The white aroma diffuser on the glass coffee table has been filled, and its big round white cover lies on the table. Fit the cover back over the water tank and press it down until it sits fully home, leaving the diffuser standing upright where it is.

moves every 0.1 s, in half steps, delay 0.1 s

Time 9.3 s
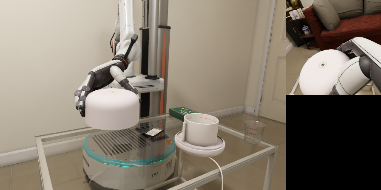C513 R478543406530569435408504461136t521475670i530654675m506651677r482647673l460642649e478418526

hold
hold
R516492504498498500500
R533488506
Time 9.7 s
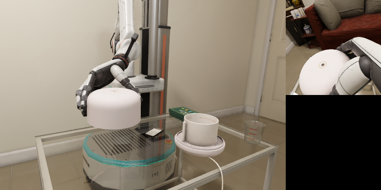C513 R479542406532569435408504460136t521475670i530654675m506651677r482647673l460642649e478418526

R550484506498496500500
R556484507500494500500
R562482508500492500500
R571480509498490498500t497527504i498471507r501494501
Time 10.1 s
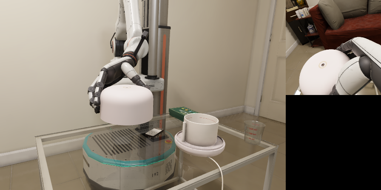C513 R491539408534569436410504457136t521475670i530654675m506651677r482647673l460642649e481417529

R579482510498488498500
R588486509500484498500
R595488510500484498500
R597492512498484498500
